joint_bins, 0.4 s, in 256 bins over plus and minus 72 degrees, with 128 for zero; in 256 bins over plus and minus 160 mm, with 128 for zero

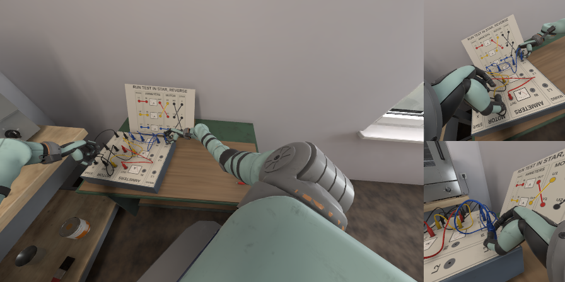R joints 33 21 15 43 112 -66 -17, 597 -270 108, 17 86 -48, 98 -9 20, 1, tips 17 28 90, 15 47 92, 5 37 53. L joints 64 23 -40 61 98 -75 17, 584 3 238, -26 -27 -93, -72 69 0, 11, tips 14 -22 90, 14 -57 92, 6 -36 62. Torso joints 297. Base. Head -46 46. Camera 87 -59 699, 42 -50 -75, -72 -69 5

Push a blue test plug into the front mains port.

130 128 129 122 129 127 124 0 127 128 128 128 128 128 128 128 128 128 127 128 127 128 128 127 36 128 128 128 128 128 128 128 128 128 128 128 128 128 128 128
